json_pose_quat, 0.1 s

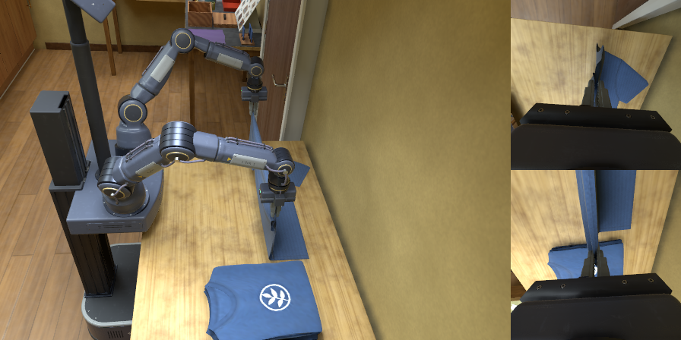R 571 -308 252, 3 0 -100, 100 0 3, 5. L 571 312 252, 3 0 -100, 100 0 3, 6. Base. Camera 309 -1176 1206, 15 74 -65, 99 -13 9
{"right": {"position": [0.571, -0.308, 0.252], "rotation": [0.012, 0.709, 0.705, 0.012], "gripper": 0.005}, "left": {"position": [0.571, 0.312, 0.252], "rotation": [0.010, 0.706, 0.708, 0.012], "gripper": 0.006}, "base": [0.000, 0.000, 0.000]}

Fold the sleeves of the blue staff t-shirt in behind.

{"right": {"position": [0.558, -0.308, 0.243], "rotation": [0.017, 0.708, 0.705, 0.018], "gripper": 0.006}, "left": {"position": [0.559, 0.312, 0.242], "rotation": [0.017, 0.706, 0.708, 0.018], "gripper": 0.007}}
